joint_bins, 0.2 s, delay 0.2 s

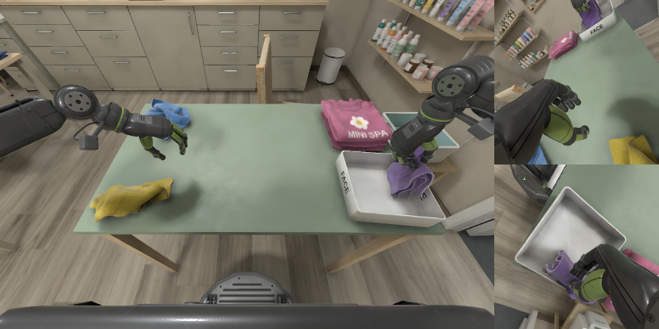R joints 97 71 -94 98 86 -97 -57, 410 -458 133, -8 -70 -71, 8 71 -70, 6, tips 13 38 123, 21 60 125, 4 60 125, -13 55 122, -28 56 110. L joints 85 67 -87 104 117 -53 -44, 455 215 118, 4 -13 -99, -32 94 -14, 41, tips 15 -19 124, 21 -75 125, 4 -75 125, -12 -76 122, -28 -78 109. Torso joints 359. Base. Head 0 52. Camera 97 -1 521, 62 0 -79, 0 -100 0

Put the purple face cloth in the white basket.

121 128 129 132 133 139 133 0 128 128 128 128 127 128 127 127 128 128 128 128 129 127 128 128 128 128 128 128 128 128 111 128 128 128 128 128 128 128 128 128 128 128 128 128 128 128 128 128 128 128 128 128
